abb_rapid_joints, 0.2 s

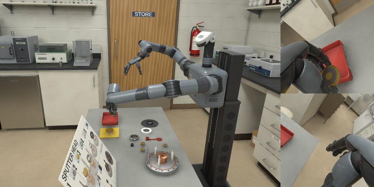R joints 72 101 -50 110 -88 71 -147, 521 -272 290, 0 -1 -100, 100 0 0, 96, tips 17 -13 122, 29 106 123, 6 107 125, -18 107 121. L joints 87 42 -99 53 -34 53 113, 675 45 99, -2 -2 -100, -28 96 -2, 43, tips 17 -16 123, 26 -77 125, 6 -75 125, -14 -42 56. Torso joints 556. Base. Camera 636 1342 681, -10 -94 -33, -99 10 2
T_ROB_R: MoveAbsJ [72.4,100.8,-50.3,110.5,-88.4,71.3,-147.1], vmax, fine, tool0;
T_ROB_R: g_MoveTo 96.0;
T_ROB_R: Set_thumb [16.8,-12.7,121.9];
T_ROB_R: Set_index [29.1,106.0,123.5];
T_ROB_R: Set_middle [5.6,107.0,124.6];
T_ROB_R: Set_ring [-18.0,106.8,121.1];
T_ROB_L: MoveAbsJ [86.9,42.1,-98.5,53.1,-33.7,52.9,113.4], vmax, fine, tool0;
T_ROB_L: g_MoveTo 43.2;
T_ROB_L: Set_thumb [16.9,-16.4,123.3];
T_ROB_L: Set_index [26.3,-76.8,124.6];
T_ROB_L: Set_middle [5.6,-75.4,124.6];
T_ROB_L: Set_ring [-13.5,-42.4,56.3];
Set_torso [555.9];
Set_base [0.0,0.0,0.0];

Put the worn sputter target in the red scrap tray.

T_ROB_R: MoveAbsJ [72.4,100.8,-50.3,110.6,-88.3,71.3,-147.1], vmax, fine, tool0;
T_ROB_L: MoveAbsJ [88.0,33.4,-100.3,44.4,-33.3,49.8,119.5], vmax, fine, tool0;
T_ROB_L: g_MoveTo 28.5;
T_ROB_L: Set_thumb [17.9,-27.2,121.8];
T_ROB_L: Set_index [25.3,-70.5,123.8];
T_ROB_L: Set_middle [5.6,-69.2,122.8];
T_ROB_L: Set_ring [-13.4,-42.4,56.2];
